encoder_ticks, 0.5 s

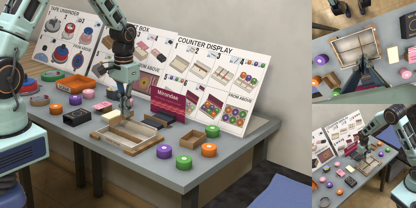R joints -7 33 -4 111 3 36 1, 490 29 87, 1 0 -100, 0 100 0, 1. Torso joints 372. Base. Camera -462 -1049 739, 66 64 -40, 70 -71 0
1972,2425,2007,3308,2085,2456,2056,1,372,0,0,2048

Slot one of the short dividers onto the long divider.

1977,2427,2015,3331,2079,2431,2034,0,372,0,0,2048
